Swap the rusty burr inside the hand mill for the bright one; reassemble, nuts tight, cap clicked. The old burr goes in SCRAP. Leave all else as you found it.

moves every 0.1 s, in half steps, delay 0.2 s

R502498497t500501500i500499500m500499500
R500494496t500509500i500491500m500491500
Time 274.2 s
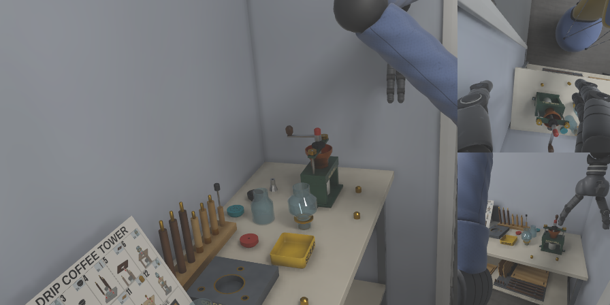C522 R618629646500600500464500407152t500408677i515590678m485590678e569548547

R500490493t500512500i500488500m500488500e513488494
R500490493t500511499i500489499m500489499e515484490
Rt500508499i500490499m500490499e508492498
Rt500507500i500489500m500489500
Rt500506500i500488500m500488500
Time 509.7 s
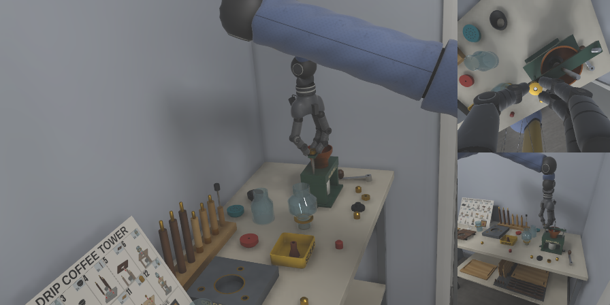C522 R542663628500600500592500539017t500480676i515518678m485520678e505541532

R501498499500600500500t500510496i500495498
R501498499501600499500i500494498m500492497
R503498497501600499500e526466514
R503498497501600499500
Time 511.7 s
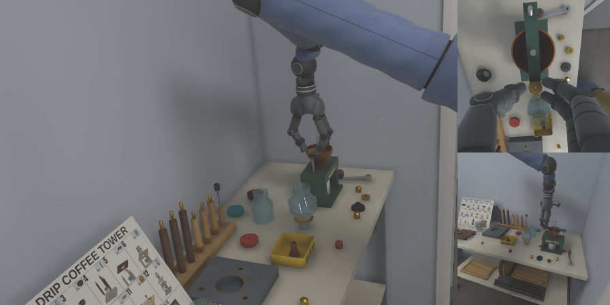C522 R543663629500600500588500453027t500475677i515524678m485524678e512529534

R502498496499400501500t500505500i500495500m500496500
R503498497499400501500t500505500i500495500m500496500e484544506
R503498497500404500500t500502499i500498499m500499499
R503498497500438500500t500505498i500496498m500497499
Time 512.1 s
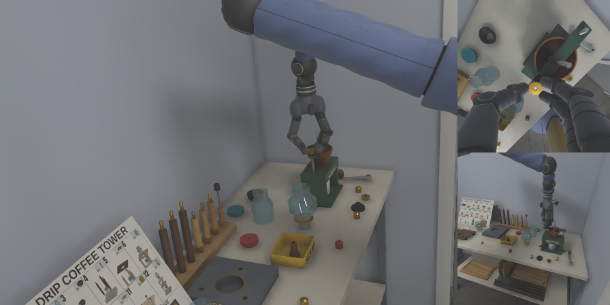C522 R542663628500600500597500526019t500479677i515521678m485521678e507538533

R503498497500484500500t500508496i500494497m500494497
R503498497499530501500t500508497i500495498m500494498
R501498499500564500500t500506498i500497499m500495499e519476515
R503496500500586500500i500497499
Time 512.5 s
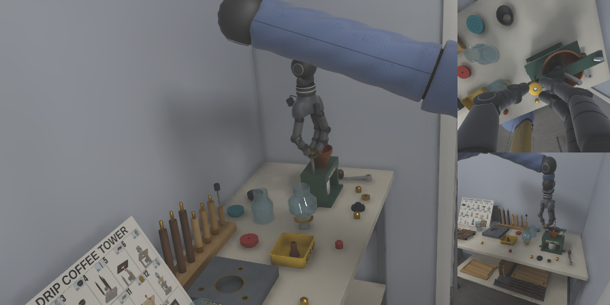C522 R542663628500600500583500555017t500480676i515519677m485520677e504543532

R501496499503596500500t500507498i500496499m500494499
R501498499501600499500t500509497i500495499m500493498
R501498499501600499500e526466517
R503498497501600501500
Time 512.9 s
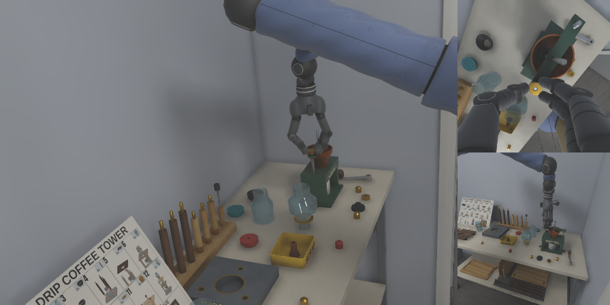C522 R542663629500600500600500494017t500480676i515519677m485520678e508536533

R503496497501600501500i500495498
R503498497501602499500
R502498496501604499500
R502498496501604499500e536464521
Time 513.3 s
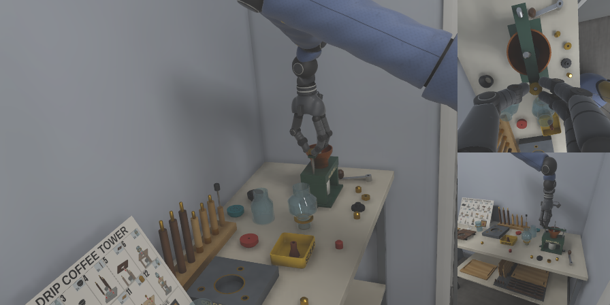C522 R543663629500600500570500428016t500481676i515519678m485520678e514527535

R502498496500602500500
R502498496500588500500t500505498i500497499m500496499
R500498494501548499500t500501500i500499500m500499500
R499498496501502499500t500499500i500501500m500501500
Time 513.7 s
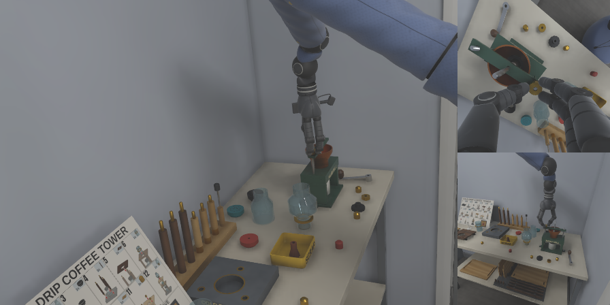C522 R544663630500600500501500400016t500480676i515518677m485520678e521518538

R497496497500458500500t500498500i500503500m500503500
R497494497499426501500t500497500i500504500m500504500
R497494497499406501500i500504500m500504500e472542499
R500496497500398500500t500498500m500502500
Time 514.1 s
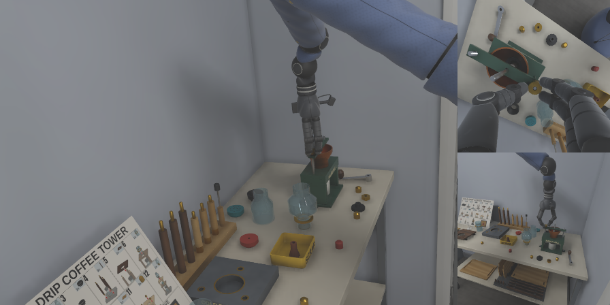C522 R543663629500600500509500400021t500477677i515521678m485522678e521517537

R502496496500398500500
R503496497499400501500t500499500e474548504
R502496496499400501500t500499500
R503498497499400501500t500502500i500499500m500499500e480544505
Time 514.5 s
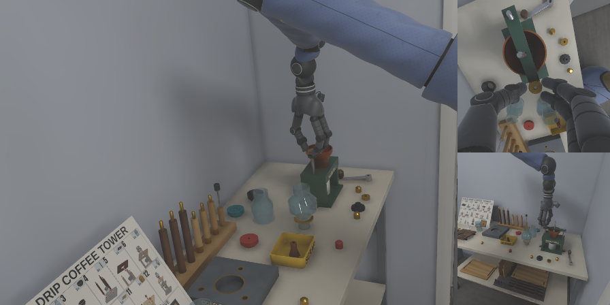C522 R542663629501600500573500432026t500475677i515524678m485524678e514526534

R502498496499400501500t500506500i500496501m500496501
R502498496499400501500
R502498496500398500500t500505500i500495500m500495500
R503498497500398500500t500500499i500498500m500498500e484544506
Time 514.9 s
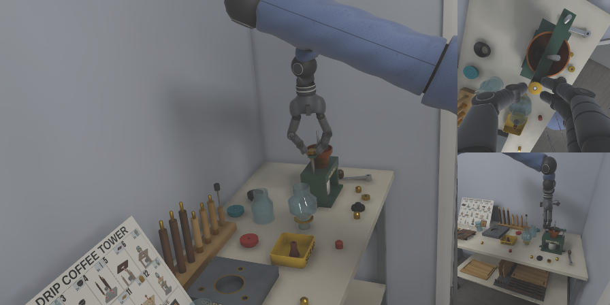C522 R543663629500600500600500500022t500478677i515522678m485523678e509534533

R503498497499422501500t500504498i500496498m500496498
R503498497499462501500t500508497i500494498m500494498
Rt500511496i500492497m500492497
Rt500509497i500495498m500494498
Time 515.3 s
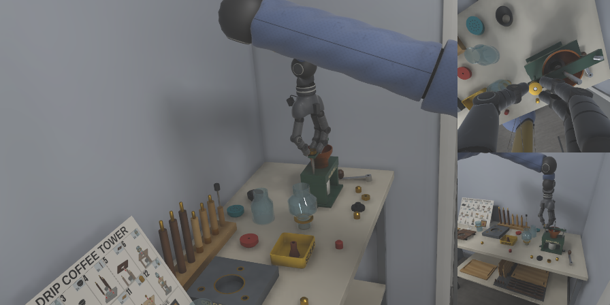C522 R543663628500600500581500559018t500479676i515520678m485520678e504542532

Rt500507498i500496499m500495498
R503496497500520500500
R501496499500554500500
R501498499501582499500m500494498
R504498499503596500500e522466512
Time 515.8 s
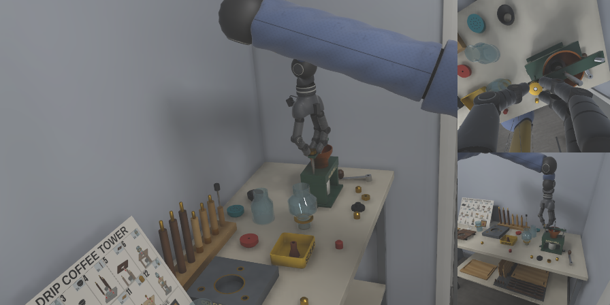C522 R542663628500600500583500555017t500481676i515519678m485521678e505542532

R503496497503600500500t500508497i500494498m500492498
R504496499500600500500t500509497
R503498497500600500500
R503498497501600499500t500510496
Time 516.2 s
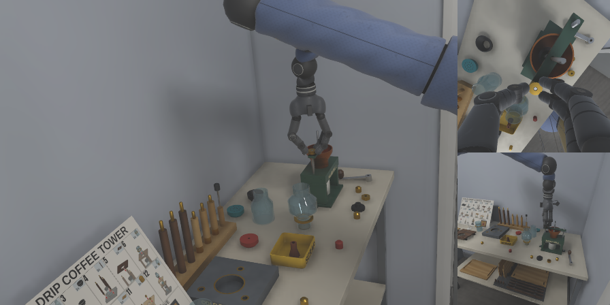C522 R542663629500600500600500492017t500480677i515519678m485520678e509534533

R503498497501600499500e529466517
R502498496501602499500
R503498494500604500500
R502498496500604500500
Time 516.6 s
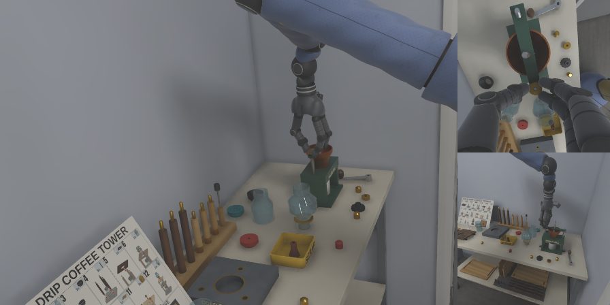C522 R543663629500600500568500427016t500481676i515519678m485520678e514526535

R502498496501600499500t500508497i500495498m500494498e536466521
R500498494501566499500t500503499i500498499m500497499
R500498494501520501500t500499500i500501500m500501500
R499496496500474500500t500498500i500502500m500502500
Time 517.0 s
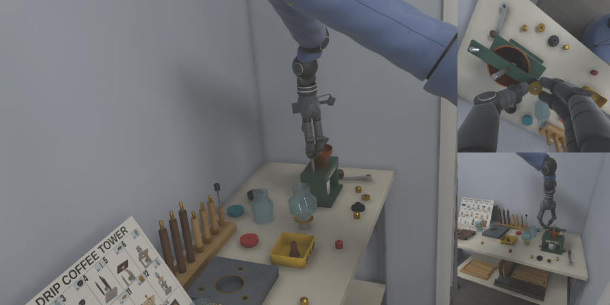C522 R544663630500600500499500400016t500480676i515519678m485520678e521517538

R497494497500438500500t500498500i500504500m500504500
R497496497500412500500t500497500i500505500m500505500
R500496497500400500500t500497500i500504500
R502496496499396501500m500502500e472548502
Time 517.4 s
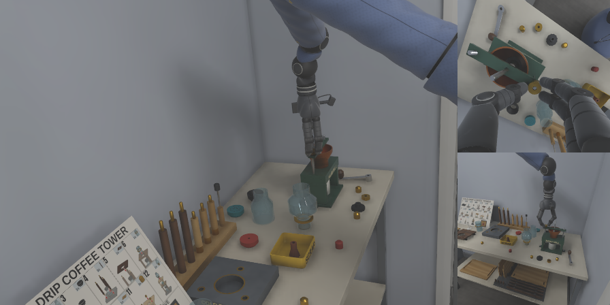C522 R543663629500600500510500400022t500477677i515521678m485521678e520518537

R503496497499398501500
R503496497499400501500
R500496497500400500500e477546502
R500498497500400500500t500506500i500496500m500495500
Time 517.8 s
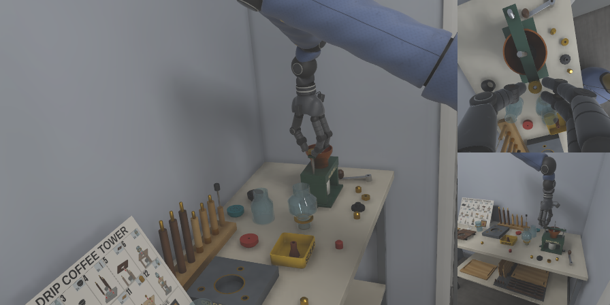C522 R543663629500600500575500434028t500474677i515524678m485525678e513527535

R502498496500400500500
R502498496499400501500t500506500i500496500m500495500
R503498497499400501500t500506500i500495500m500495500e487542509
R503498497499410501500t500502500i500499500m500499500
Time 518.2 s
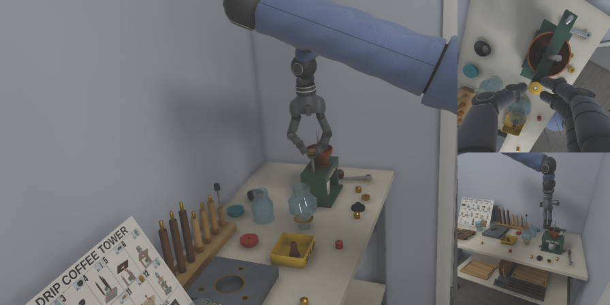C522 R542663629500600501600500502021t500478677i515522678m485522678e507536532

R503498497500448500500t500505498i500497499m500496499
R503498497500492500500t500508496i500495498m500493497
R501498499500538500500t500510496i500494498m500492497
R503498500500570500500t500508496i500495498m500493497e519476515
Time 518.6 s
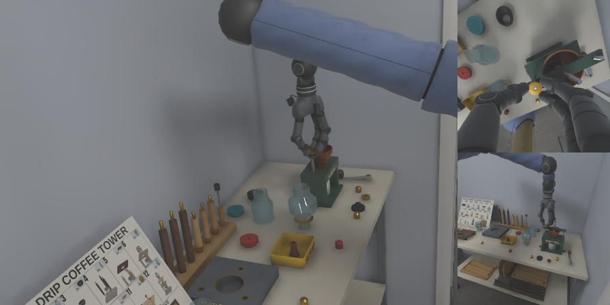C522 R542663628500600500582500558018t500480677i515521678m485521679e504543532

R503496500500588500500t500506498i500496499m500494498
R503498500501596501500t500508497m500493498
R501498499501600499500t500509496i500495498m500492497
R501496499501600499500e523466514
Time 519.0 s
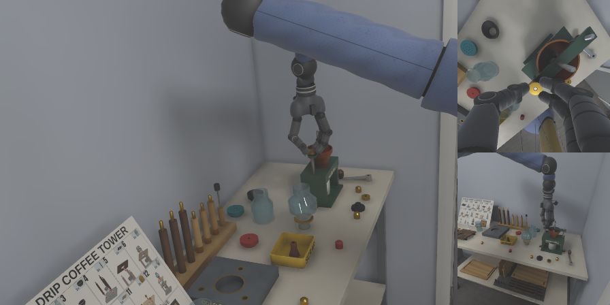C522 R542663629500600500598500518017t500481676i515520678m485520678e507538533

R503498497501600499500
R503496497503600500500t500509497
R503498497503602500500e530466518
R503498497500604500500
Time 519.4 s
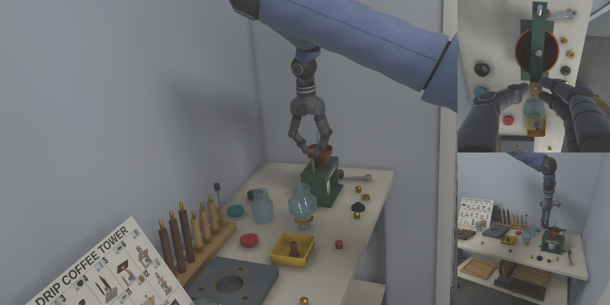C522 R543663629500600500585500447017t500480676i515519677m485520678e512529535

R503498497500604500500
R503498497501602499500
R502498496501582499500t500505498i500498499m500496499
R500496494t500501500i500499500m500499500
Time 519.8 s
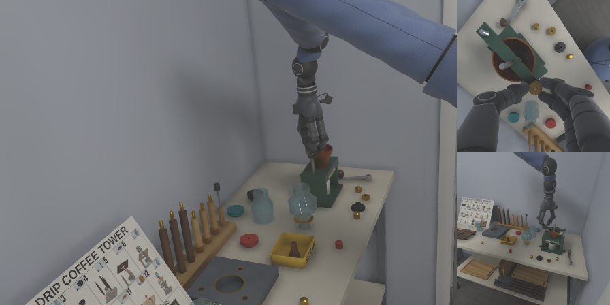C522 R543663630500600500525500403017t500480676i515519677m485520678e519521537

R499496496500492500500t500498500i500501500m500501500e502506509
R499496496500450500500t500498500i500503500m500503500
R499494496500422500500t500497500i500504500m500504500
R500494497499404501500
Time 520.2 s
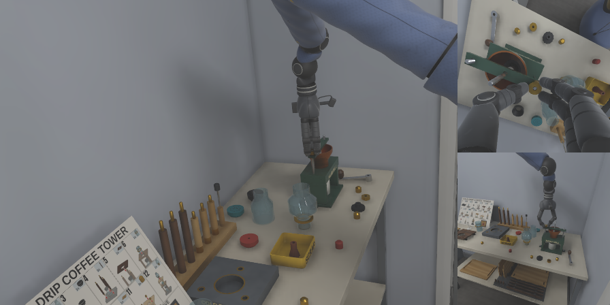C522 R543663629500600500492500400019t500478677i515520677m485520678e522517538

R500496497499398501500t500498500i500501500
R503498497499398501500i500501500m500501500e473548503
R502496496499398501500t500498499m500501500
R503496497500400500500t500499500i500501501
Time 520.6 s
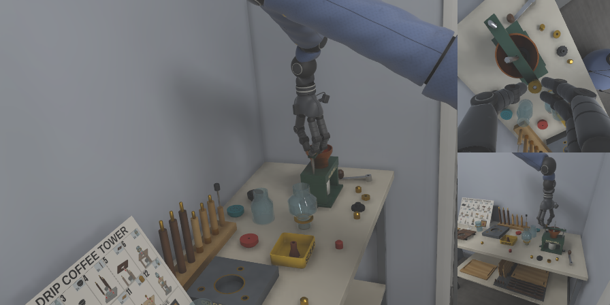C522 R543663629500600500555500416026t500475677i515523677m485524678e515525535

R500498497500400500500t500504500i500498501m500497500e479546503
R500498497499400501500i500496500m500496500
R502498496499400501500t500505500i500495500m500496500
R504498496499400501500t500505500i500495500m500496500
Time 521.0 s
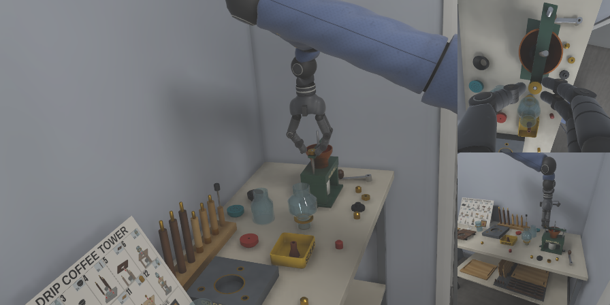C522 R543663629501600500597499476027t500475677i515524678m485524678e509533533

R504496496499402501500t500502500i500495500m500501500e486542505
R503498497500432500500t500502499i500498499m500499500
R503498497500474500500t500506498i500496498m500496499
R500498497500520500500t500509497i500495498m500493498
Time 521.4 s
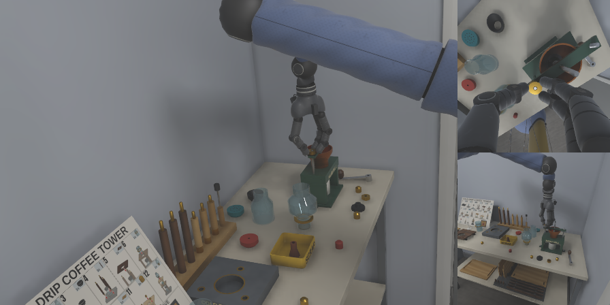C522 R543663628500600500588500548019t500479677i515520679m485521678e505542532

R501498499500558500500t500506497i500496498m500495498
R501496499501584501500t500507497i500495498m500494498e520470516
R503496500501596501500i500494498m500493498
R503496497500600500500t500509497i500494498m500492498
